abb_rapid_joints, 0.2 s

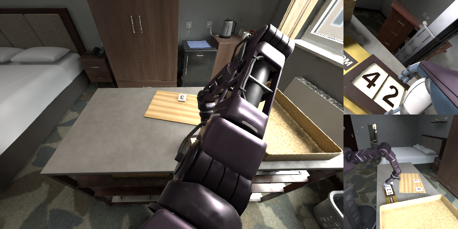R joints 15 115 -78 106 -44 61 19, 97 -452 866, -1 0 -100, -57 82 0, 65, tips 12 1 104, 20 78 105, 6 78 105, -8 33 55, -18 33 50. Torso joints 657. Base. Head -61 46. Camera 88 -74 1380, 33 -61 -72, -88 -48 0
MoveAbsJ [14.7,114.9,-78.1,105.5,-44.1,61.4,18.6], vmax, fine, tool0;
g_MoveTo 64.8;
Set_thumb [12.2,0.6,104.2];
Set_index [19.7,77.8,105.4];
Set_middle [5.5,78.2,105.0];
Set_ring [-8.4,33.3,55.2];
Set_little [-17.8,33.1,50.3];
Set_torso [656.8];
Set_base [0.0,0.0,0.0];
Set_head [-61.5,45.7];

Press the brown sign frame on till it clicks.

MoveAbsJ [14.7,115.3,-78.5,106.3,-44.1,60.9,18.6], vmax, fine, tool0;
Set_thumb [12.3,0.6,104.1];
Set_index [19.7,78.0,105.4];
Set_middle [5.4,78.5,104.7];
Set_ring [-8.5,33.3,55.2];
Set_little [-17.6,33.1,50.4];
